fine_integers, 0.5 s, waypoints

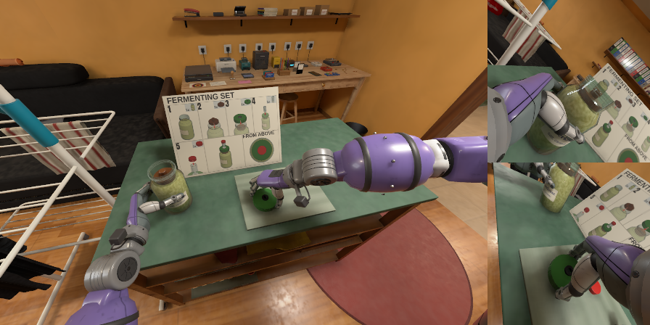R 411 -214 33, 0 0 -100, 83 55 0, 74, tips 16 5 125, 24 96 127, 6 94 125, -10 40 61. L 528 64 91, 50 -86 -14, -86 -50 0, 90, tips 15 5 124, 21 -100 126, 4 -100 126, -13 -98 122. Base. Head -23 44. Camera 163 -32 492, 66 -27 -70, -38 -92 0
41111,-21444,3254,-14848,-27663,-27,7442,1572,547,12493,2357,9605,12713,569,9372,12515,-984,4043,6134,52757,6402,9069,17163,-9856,14877,8997,1524,495,12442,2109,-10050,12579,417,-9953,12558,-1268,-9849,12169,0,0,0,-3948,7752

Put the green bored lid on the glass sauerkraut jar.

43222,-16663,13376,-13668,-28287,-43,5954,1475,2218,12395,2349,9223,12803,574,7906,12411,-983,4144,5652,52929,6467,9052,17188,-9832,14874,7538,1784,-5900,11345,2053,-7156,12875,394,-7926,12461,-1165,-8934,12256,-17,-16,0,-3933,7725
